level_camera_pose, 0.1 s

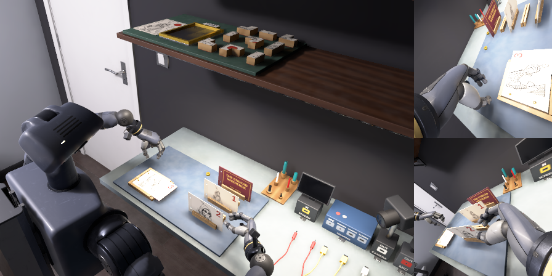R 108 901 774, -75 25 61, 63 -1 78, 18, tips 15 31 125, 24 64 125, 7 63 125, -10 40 66, -21 39 60. L -220 901 1143, 0 100 0, -99 0 -11, 32, tips 15 -23 125, 24 -70 125, 6 -70 125, -10 -40 67, -21 -39 59. Base. Camera 1002, 2 57 82, 100 -3 0
R527725443425525561563499578018t500500500i500500500m500500500r500500500l500500500 L445725536500600500401500489032t500500500i500500500m500500500r500500500l500500500 B500500500

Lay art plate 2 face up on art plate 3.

R527727444425526561563500578018l499500499 Lt500499500l499500500
